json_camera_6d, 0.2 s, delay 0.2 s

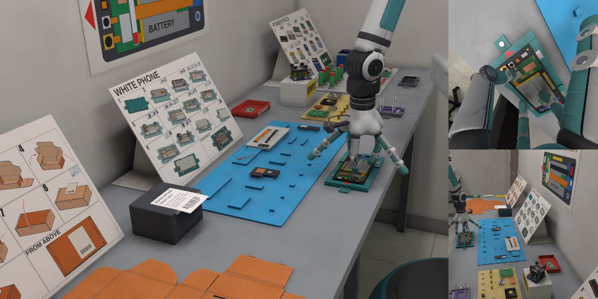R 339 34 1228, 6 91 40, 47 -38 80, 56, tips 0 -34 147, 113 -37 129, 22 31 146, -21 29 147, -113 -37 129. Base. Camera 576, -6 -92 -39
{"arm": {"position": [0.339, 0.034, 1.228], "rotation": [-0.881, -0.138, 0.453, 0.470, -0.380, 0.797], "gripper": 0.056, "thumb": [0.000, -0.034, 0.147], "index": [0.113, -0.037, 0.129], "middle": [0.022, 0.031, 0.146], "ring": [-0.021, 0.029, 0.147], "little": [-0.113, -0.037, 0.129]}, "base": [0.000, 0.000, 0.000]}

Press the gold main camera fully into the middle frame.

{"arm": {"position": [0.334, 0.041, 1.212], "rotation": [-0.881, -0.138, 0.453, 0.470, -0.379, 0.797], "gripper": 0.043, "thumb": [0.000, -0.026, 0.147], "index": [0.113, -0.037, 0.129], "middle": [0.019, 0.026, 0.146], "ring": [-0.017, 0.023, 0.147], "little": [-0.112, -0.037, 0.130]}, "base": [0.000, 0.000, 0.000]}
